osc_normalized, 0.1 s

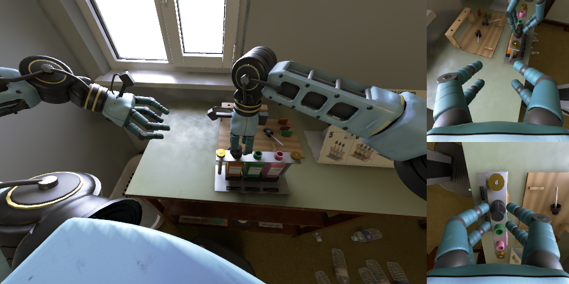R 398 86 190, -1 -1 -100, 93 36 -1, 27, tips 18 -22 131, 19 22 131, -19 22 131, -19 -22 131. L 329 301 251, 48 -60 -64, -78 -63 0, 50, tips 19 33 131, 19 -33 131, -19 -33 131, -19 33 131. Base. Camera 121 36 534, 57 28 -77, 44 -90 0

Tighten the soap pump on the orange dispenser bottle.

[0.001, -0.001, -0.047, 0.000, 0.000, 0.000, 0.51, 0.000, 0.000, 0.000, 0.000, 0.000, 0.000, 0.000, 0.000, 0.000, 0.000, 0.000, 0.000, 0.000, 0.000, 0.000, 0.000, 0.000, 0.000, 0.11, 0.000, 0.000, 0.000, 0.000, 0.000, 0.000, 0.000, 0.000, 0.000, 0.000, 0.000, 0.000, 0.000, 0.000, 0.000]
